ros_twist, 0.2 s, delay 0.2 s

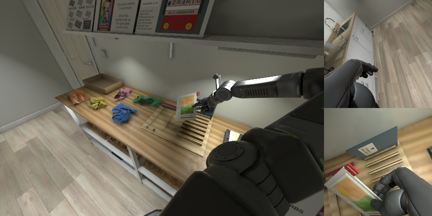R 296 -570 213, 74 34 -59, -18 -74 -65, 0, tips 15 39 124, 24 55 125, 6 54 126, -10 43 56, -22 42 51. L 275 381 344, 0 0 -100, -87 -50 0, 96, tips 15 12 123, 21 -106 124, 4 -106 125, -13 -107 122, -28 -104 102. Base. Head -43 39. Camera 51 -60 622, 57 -53 -62, -68 -73 0

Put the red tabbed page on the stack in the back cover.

right_twist: {linear: {x: 0.007, y: -0.004, z: 0.017}, angular: {x: 0.00, y: 0.00, z: 0.00}}
right_gripper: {position: 0.000}
right_thumb: {thumb_x: 0.000, thumb_y: 0.000, thumb_z: 0.000}
right_index: {index_x: 0.000, index_y: 0.000, index_z: 0.000}
right_middle: {middle_x: 0.000, middle_y: 0.000, middle_z: 0.000}
right_ring: {ring_x: 0.000, ring_y: 0.000, ring_z: 0.000}
right_little: {little_x: 0.000, little_y: 0.000, little_z: 0.000}
left_twist: {linear: {x: 0.000, y: 0.000, z: 0.000}, angular: {x: 0.00, y: 0.00, z: 0.00}}
left_gripper: {position: 0.096}
left_thumb: {thumb_x: 0.000, thumb_y: 0.000, thumb_z: 0.000}
left_index: {index_x: 0.000, index_y: 0.000, index_z: 0.000}
left_middle: {middle_x: 0.000, middle_y: 0.000, middle_z: 0.000}
left_ring: {ring_x: 0.000, ring_y: 0.000, ring_z: 0.000}
left_little: {little_x: 0.000, little_y: 0.000, little_z: 0.000}
cmd_vel: {linear: {x: 0.000, y: 0.000}, angular: {z: 0.00}}
head: {pan: 0.00, tilt: 0.00}
